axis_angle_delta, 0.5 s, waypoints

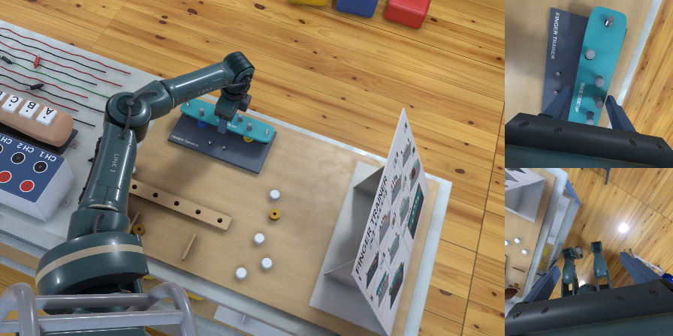R 335 -109 327, 0 0 -100, 0 -100 0, 110. L 415 649 71, -7 6 -100, 64 77 0, 64. Base. Camera 150 -115 1217, 21 45 -87, 95 -31 7

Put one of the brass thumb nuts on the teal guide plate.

right position: 0.0 0.0 0.0
left position: 0.1 -0.3 4.9; rotation: 0.02 -0.06 1.00 8.7; gripper: 4.2
base: 0.0 0.0 0.0
